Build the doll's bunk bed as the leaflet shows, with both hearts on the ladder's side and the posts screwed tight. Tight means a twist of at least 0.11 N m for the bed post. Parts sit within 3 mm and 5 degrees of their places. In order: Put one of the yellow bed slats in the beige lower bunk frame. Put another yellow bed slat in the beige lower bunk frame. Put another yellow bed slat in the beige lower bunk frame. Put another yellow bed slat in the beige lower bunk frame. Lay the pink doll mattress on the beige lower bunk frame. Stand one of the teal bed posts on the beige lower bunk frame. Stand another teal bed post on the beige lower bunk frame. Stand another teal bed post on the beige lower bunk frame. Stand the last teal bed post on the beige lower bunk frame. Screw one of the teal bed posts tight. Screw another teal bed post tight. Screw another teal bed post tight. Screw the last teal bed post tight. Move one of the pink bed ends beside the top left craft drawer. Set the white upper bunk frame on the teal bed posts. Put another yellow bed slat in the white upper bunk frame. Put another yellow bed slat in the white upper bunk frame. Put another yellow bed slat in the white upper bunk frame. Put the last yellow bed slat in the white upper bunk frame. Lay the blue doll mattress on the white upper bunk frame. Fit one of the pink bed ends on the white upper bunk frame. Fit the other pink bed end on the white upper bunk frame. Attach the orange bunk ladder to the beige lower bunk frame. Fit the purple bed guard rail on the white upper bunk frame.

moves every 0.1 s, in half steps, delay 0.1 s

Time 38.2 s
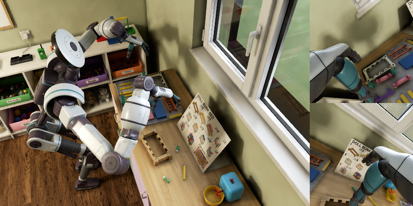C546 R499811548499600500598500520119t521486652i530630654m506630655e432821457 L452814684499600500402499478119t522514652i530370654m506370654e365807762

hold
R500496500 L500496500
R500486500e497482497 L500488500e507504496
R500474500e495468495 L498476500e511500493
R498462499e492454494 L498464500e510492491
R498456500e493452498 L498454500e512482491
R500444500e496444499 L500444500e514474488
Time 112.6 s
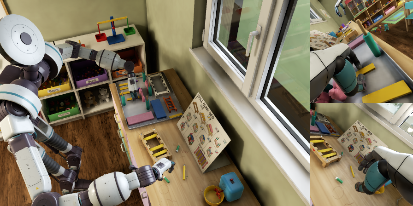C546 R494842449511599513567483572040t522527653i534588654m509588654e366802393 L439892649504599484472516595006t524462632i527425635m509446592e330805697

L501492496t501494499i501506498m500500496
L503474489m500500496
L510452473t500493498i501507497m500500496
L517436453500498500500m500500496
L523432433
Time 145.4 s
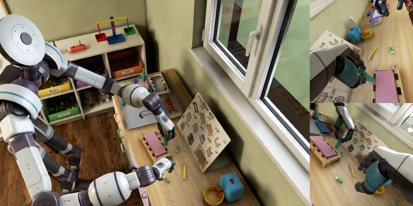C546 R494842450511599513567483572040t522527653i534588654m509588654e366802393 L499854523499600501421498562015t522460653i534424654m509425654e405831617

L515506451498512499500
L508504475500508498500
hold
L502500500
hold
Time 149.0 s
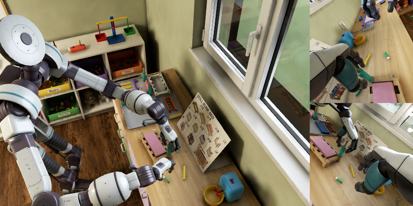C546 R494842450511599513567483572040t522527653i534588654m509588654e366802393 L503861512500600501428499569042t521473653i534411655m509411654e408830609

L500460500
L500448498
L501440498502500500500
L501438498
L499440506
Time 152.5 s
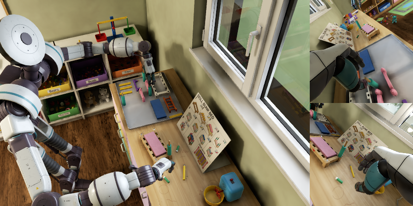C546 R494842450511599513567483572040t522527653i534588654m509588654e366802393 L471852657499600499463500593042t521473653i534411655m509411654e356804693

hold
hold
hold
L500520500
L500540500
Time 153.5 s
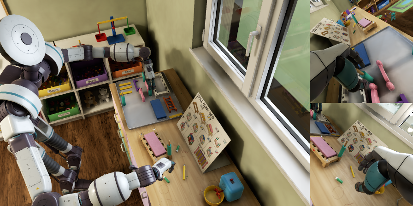C546 R494842450511599513567483572040t522527653i534588654m509588654e366802393 L471867658499600501463499593042t521473653i534411655m509411654e355809690

L500522500
hold
hold
hold
Lt501498500i500502500m500501500
Lt501495500i500506500m500505500
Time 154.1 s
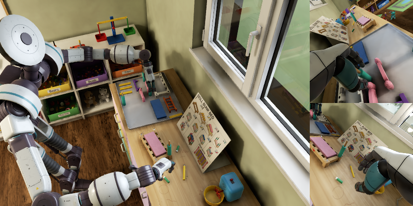C546 R494842450511599513567483572040t522527653i534588654m509588654e366802393 L471871658499600501463499593042t521473653i534411655m509411654e355811689

hold
Li500506500m500505500
Lt500497500i500506500m500505500
Li500506500m500505500
Lt500497500i500506500m500505500
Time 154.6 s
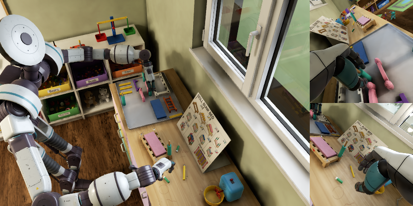C546 R494842450511599513567483572040t522527653i534588654m509588654e366802393 L471871658499600501463499593028t522468653i534420655m509418654e355811689

Lt500497500i499506500m500505500
Lt499497500i499506500m500505500
Lt499497500i500506500m500505500
Lt500496500i500501499m500505500
Lt501500500i500502499m501500500
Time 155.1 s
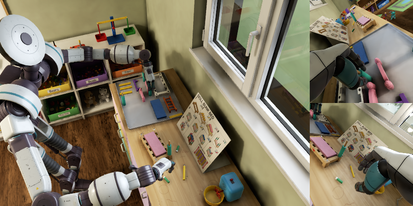C546 R494842450511599513567483572040t522527653i534588654m509588654e366802393 L471871658499600501463499593018t521465653i534428655m509425655e355811689

Lt501495499i499504499m500501499
Lt501490498i499507499m500504498
L500498500
L500478500t501489497m500505498
L500454498i499507498m500505498e501476514
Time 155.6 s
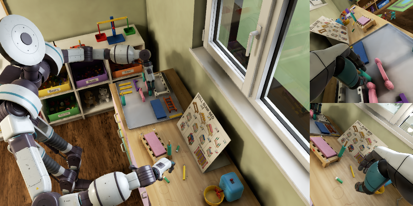C546 R494842450511599513567483572040t522527653i534588654m509588654e366802393 L471871658499600501463499593016t521464653i534429655m509426654e355811689

L501438485t501489497
L503440468m499506498
L503456437
L506468416500498500500t501488498
L507482395t501488497
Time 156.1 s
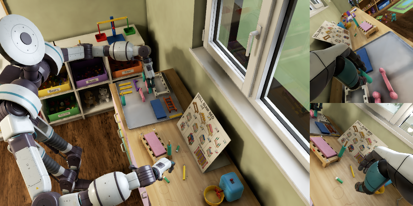C546 R494842450511599513567483572040t522527653i534588654m509588654e366802393 L471858650499600501462498593015t521463653i534429655m509426654e356807691

L507490385
L508492379t501487497
L510492378500498500500i498507497
L510492380m500506497
L508492381t501486496i498508497m500507497
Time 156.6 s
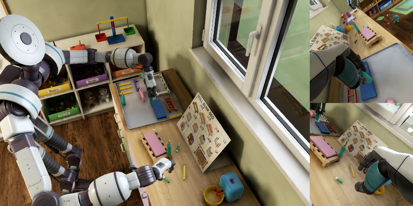C546 R494842450511599513567483572040t522527653i534588654m509588654e366802393 L474856621498600502461497592015t521463653i534429655m508426655e363813684

L508492379
L508492379498498500500
L508492381
L508492381
L508494379500498498500
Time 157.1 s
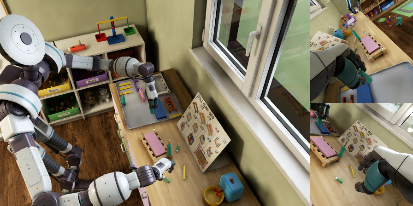C546 R494842450511599513567483572040t522527653i534588654m509588654e366802393 L476854591498600502460498592014t521463653i534429655m509426654e374821671

L508494379
L508492381
L508492381
L508494381500498498500
L506498379
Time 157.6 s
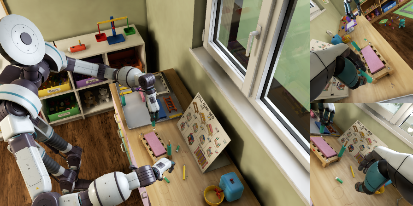C546 R494842450511599513567483572040t522527653i534588654m509588654e366802393 L478853561498600502459498591014t521463653i534429655m509426654e387827654

L506498381
L506498381500498500500
L508500381
L508502379
L506504379498498499500
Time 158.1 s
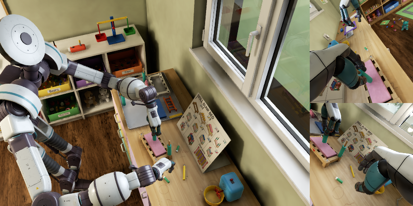C546 R494842450511599513567483572040t522527653i534588654m509588654e366802393 L480853532498600502457497590014t521463653i534429655m509426654e398831634

L506504379
L504504390
L506506404
L504506431500498498500
L502506456
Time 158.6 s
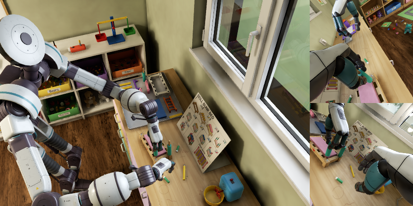C546 R494842449511599513567483572040t522527653i534588654m509588654e366802393 L482855504498600502457498590014t521463653i534429655m509426654e405832612

L500504482
L499502496
hold
hold
hold
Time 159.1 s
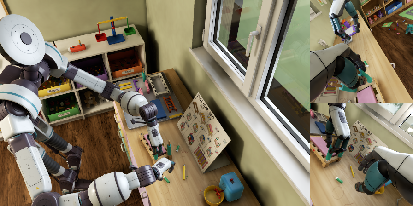C546 R494842450511599513567483572040t522527653i534588654m509588654e366802393 L482855501498600501456498590014t521463653i534429655m509426654e406832607

L500506500
L498510500
L498516500
L498516500
L500516500
L500514500
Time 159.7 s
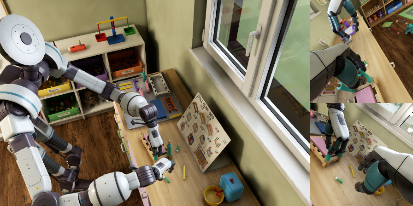C546 R494842450511599513567483572040t522527653i534588654m509588654e366802393 L482858501498600501456498590014t521463653i534429655m509426654e405833607

L500512500
hold
L500502500
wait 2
Lt501493498i499504499m500503499
Lt500500501i500501500m500501500
L500500500t500501500i500499500m500499500
hold
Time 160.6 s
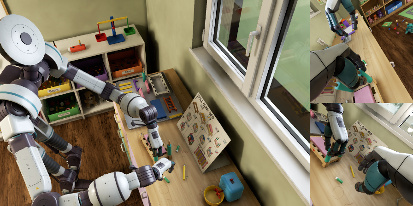C546 R494842450511599513567483572040t522527653i534588654m509588654e366802393 L482860501498600501456498590016t521464654i534429655m509426655e404834608

Lt500500499i500499500m500499500
Lt500501500i500499500m500499500
Lt500505500i500494500m500494500
Lt500509500i500485500m500489500
Lt500510500i499483499m500487499
Lm500491500
Lt500502500i500495500
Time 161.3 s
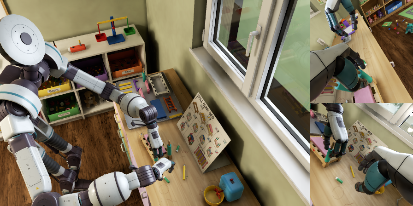C546 R494842450511599513567483572040t522527653i534588654m509588654e366802393 L482860501498600501456498590037t521473653i534415655m509415654e404834608

Lt500499500m500499500
Li500501500
hold
Lt500499500
hold
L500492500
L500478500
L500460500
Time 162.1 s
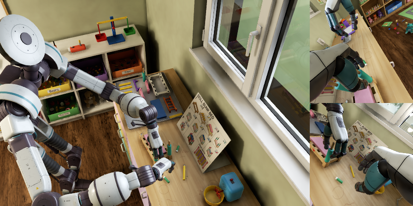C546 R494842450511599513567483572040t522527653i534588654m509588654e366802393 L482860501498600501456498590042t521473653i534411654m509410654e404833608

L500448500
L500442498
L501438498
L499440504500500500500
L494446516500498500500
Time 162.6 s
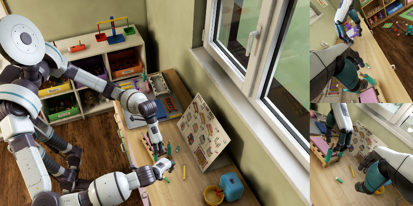C546 R494842450511599513567483572040t522527653i534588654m509588654e366802393 L482847500499600501456498590042t521473653i534411654m509410654e408830607

L484454537500496500500
L474466562500492500500
L465480585500490500500
L458490599500486502500
L454496606500486502500
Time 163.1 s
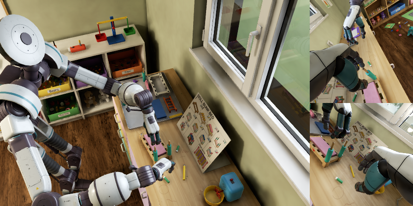C546 R494842449511599513567483572040t522527653i534588654m509588654e366802393 L477837511499600501451499587042t521473653i534411654m509410654e407829616

L452498608500486502500
L452500608502486501500
L452500608502486501500
L452502608502486501500
L453504610500486502500
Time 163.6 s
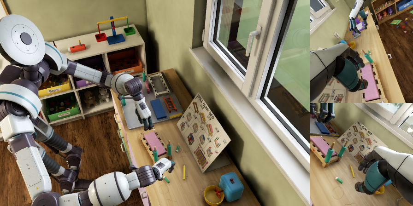C546 R494842450511599513567483572040t522527653i534588654m509588654e366802393 L465836537500600501441499581042t521473653i534411654m509410654e393832640

L452504608500486502500
L452508608500486502500
L452508608500486502500
L452510608500484502500
L452512608502484500500
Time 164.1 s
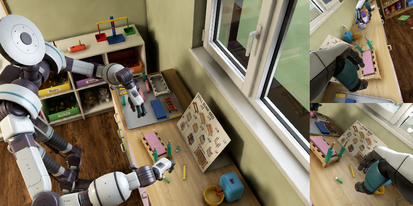C546 R494842450511599513567483572040t522527653i534588654m509588654e366802393 L453837564499600501432499573042t521473653i534411654m509410654e373830663

L452514608502486500500e398464587
L452516608502486501500
L452518606500486502500
L455518602500486502500
L458518590500488502500
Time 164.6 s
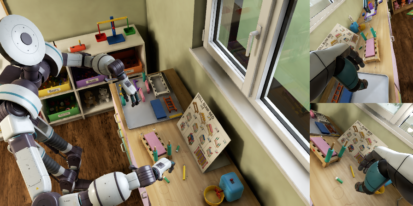C546 R494842450511599513567483572040t522527653i534588654m509588654e366802393 L441839591500600501423499564042t521473653i534411654m509410654e347819685

L462518581502490501500e417418563
L467516576502490500500e420428550
L469516575502490500500e412474519
L467518576500490502500e401536481
L461520586500488502500e390558461
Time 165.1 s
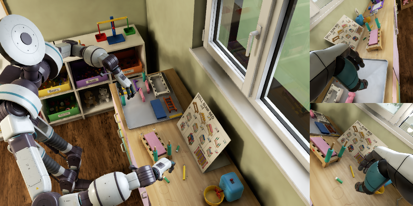C546 R494842450511599513567483572040t522527653i534588654m509588654e366802393 L432843611500600501418499557042t521473653i534411654m509410654e324804698

L457524595502486501500e387540466
L460530588502488501500
L470528571502490501500
L482528544502494501500
L493522520
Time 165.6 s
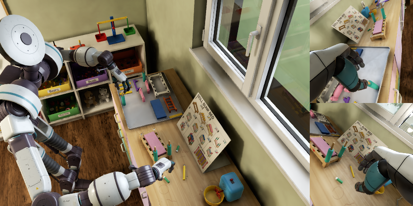C546 R493841450511599513567483572040t522527653i534588654m509588654e366802393 L422849632499600500413499548042t521473653i534411654m509410654e298812691

L499514506
hold
hold
hold
L500520498500510500500
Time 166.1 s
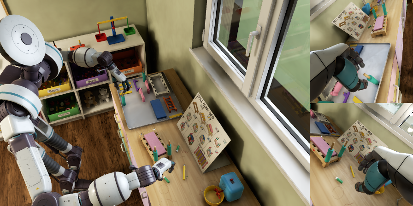C546 R494842450511599513567483572040t522527653i534588654m509588654e366803393 L421852634499600501412498547042t521473653i534411654m509410654e296812690

L500542498500522498500
L500562498500532498500
L501568498500536498500
L501566498500534498500
L502558500500528498500
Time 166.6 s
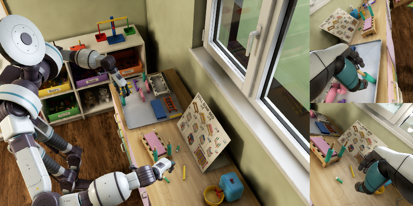C546 R494842450511599513567483572040t522527653i534588654m509588654e366802393 L421864634500600502425499566042t521473653i534411654m509410654e297810692

L502540500500520498500
L500524500
L500510498498504500500
hold
L500500500
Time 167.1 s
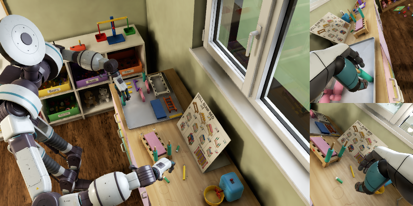C546 R494842450511599513567483572040t522527653i534588654m509588654e366802393 L422872634501600501433500574042t521473653i534411654m509410654e301808693

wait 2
Lt500497500i500502500m500503500
Lt500495500i500504500m500504500
Lt500495500m500504500
Lt500496500i500504500m500504500
Lt500496500i500504500m500504500
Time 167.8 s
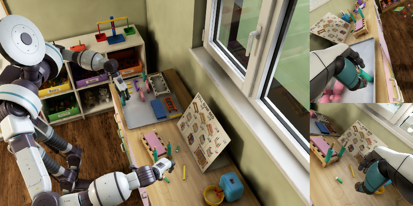C546 R494842450511599513567483572040t522527653i534588654m509588654e366803393 L422872634501600501433500574034t521469653i534415654m509414654e301808693

Lt500496500i500504500m500504500
Lt500496500i500504500m500504500
Lt500496500i500504500m500504500
Lt500496500i500504500m500504500
Lt500496500i500504500m500504500
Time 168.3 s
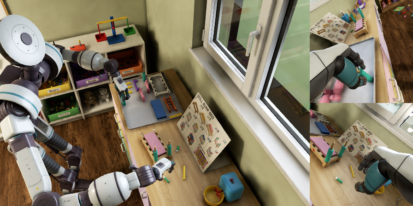C546 R494842450511599513567483572040t522527653i534588654m509588654e366803393 L422872634501600501433500574022t522463653i534421654m509421654e301808693

Lt500496500i500504500m500504500
Lt500501500i500504500m500504500
Lt500496499i500501500m500501500
L500500500t500490497i499502499m500502498
Lt501484495i499504498m500504497
